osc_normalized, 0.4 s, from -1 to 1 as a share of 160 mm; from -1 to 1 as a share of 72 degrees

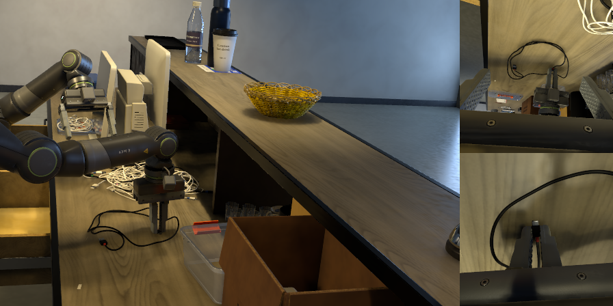R 673 -13 16, 4 3 -100, -98 -17 -5, 9. L 531 250 174, 17 -62 -76, 97 26 0, 110. Camera 407 -1380 600, 29 92 -27, 96 -27 9

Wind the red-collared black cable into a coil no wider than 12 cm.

[-0.136, -0.027, 0.000, 0.005, 0.028, -0.615, 1.00, 0.000, 0.000, 0.000, 0.000, 0.000, 0.000, -1.00]
